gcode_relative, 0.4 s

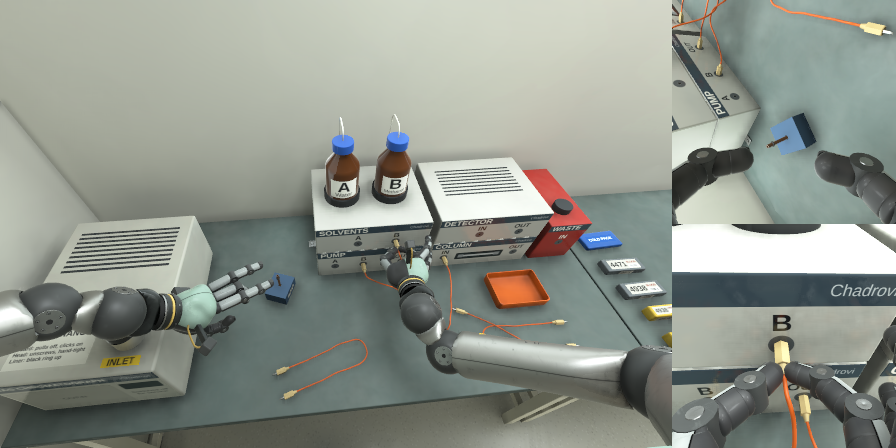R 605 -214 143, 92 -8 -38, -4 -99 11, 0, tips 0 -10 144, 23 77 145, 0 8 146, -23 79 145. L 458 161 182, 33 -59 -73, -36 64 -68, 39, tips 0 29 129, 23 -98 133, 0 -28 130, -23 -102 129. Base. Camera 132 -7 799, 66 -6 -75, -10 -100 0

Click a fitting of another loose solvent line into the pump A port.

T1 G91 G1 X-0.5 Y-0.1 Z0.3 A0.0 B0.0 C0.0 S0.6
T1 M100 (ring) 0.0 -1.6 1.0
T2 G91 G1 X-1.8 Y-1.1 Z-2.7 A1.9 B-0.6 C-2.0 S40.0
M100 (base) -0.4 0.0 0.0
